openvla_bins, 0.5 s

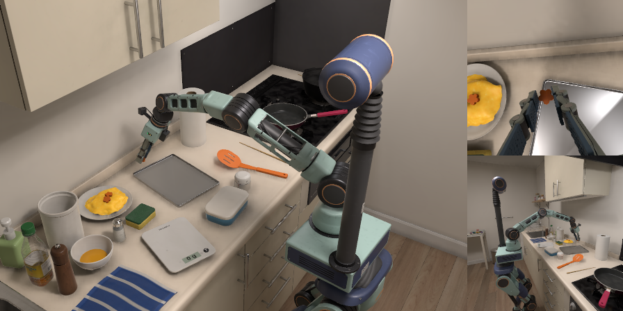R -347 0 1980, -43 66 62, 36 -51 79, 26. Base. Camera 1194, 0 -84 -55

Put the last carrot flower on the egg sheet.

80 165 67 129 89 106 44 128 128 128
